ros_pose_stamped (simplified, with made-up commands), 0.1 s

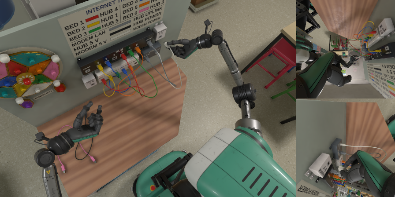R 645 -216 354, 57 82 1, 0 1 -100, 1, tips 18 35 124, 16 57 126, 6 45 62, -10 43 55, -22 42 51. L 511 239 439, 50 -80 32, 29 51 81, 17, tips 15 -25 125, 16 -69 125, 6 -43 74, -10 -40 66, -21 -39 60. Base. Camera 238 261 1099, 28 -29 -92, -55 -83 9
right_pose: {position: {x: 0.6454, y: -0.2159, z: 0.3540}, orientation: {x: -0.671, y: 0.212, z: -0.212, w: 0.678}}
right_gripper: {position: 0.0007}
right_thumb: {thumb_x: 0.0184, thumb_y: 0.0354, thumb_z: 0.1238}
right_index: {index_x: 0.0158, index_y: 0.0574, index_z: 0.1257}
right_middle: {middle_x: 0.0065, middle_y: 0.0449, middle_z: 0.0624}
right_ring: {ring_x: -0.0097, ring_y: 0.0431, ring_z: 0.0555}
right_little: {little_x: -0.0220, little_y: 0.0416, little_z: 0.0507}
left_pose: {position: {x: 0.5109, y: 0.2386, z: 0.4387}, orientation: {x: 0.495, y: 0.305, z: 0.007, w: 0.813}}
left_gripper: {position: 0.0165}
left_thumb: {thumb_x: 0.0149, thumb_y: -0.0246, thumb_z: 0.1245}
left_index: {index_x: 0.0155, index_y: -0.0691, index_z: 0.1254}
left_middle: {middle_x: 0.0061, middle_y: -0.0432, middle_z: 0.0741}
left_ring: {ring_x: -0.0096, ring_y: -0.0399, ring_z: 0.0658}
left_little: {little_x: -0.0211, little_y: -0.0387, little_z: 0.0599}
base: {forward: 0.0000, left: 0.0000, turn_left: 0.000}

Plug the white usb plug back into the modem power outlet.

right_pose: {position: {x: 0.6453, y: -0.2162, z: 0.3539}, orientation: {x: -0.671, y: 0.212, z: -0.212, w: 0.678}}
right_gripper: {position: 0.0000}
right_thumb: {thumb_x: 0.0178, thumb_y: 0.0471, thumb_z: 0.1199}
right_index: {index_x: 0.0179, index_y: 0.0428, index_z: 0.1205}
right_middle: {middle_x: 0.0064, middle_y: 0.0447, middle_z: 0.0631}
right_ring: {ring_x: -0.0098, ring_y: 0.0433, ring_z: 0.0554}
right_little: {little_x: -0.0216, little_y: 0.0415, little_z: 0.0509}
left_pose: {position: {x: 0.5108, y: 0.2386, z: 0.4388}, orientation: {x: 0.495, y: 0.305, z: 0.007, w: 0.813}}
left_gripper: {position: 0.0169}
left_thumb: {thumb_x: 0.0155, thumb_y: -0.0239, thumb_z: 0.1245}
left_index: {index_x: 0.0154, index_y: -0.0692, index_z: 0.1254}
left_middle: {middle_x: 0.0057, middle_y: -0.0434, middle_z: 0.0734}
left_ring: {ring_x: -0.0097, ring_y: -0.0400, ring_z: 0.0650}
left_little: {little_x: -0.0208, little_y: -0.0386, little_z: 0.0599}
base: {forward: 0.0001, left: -0.0001, turn_left: 0.000}
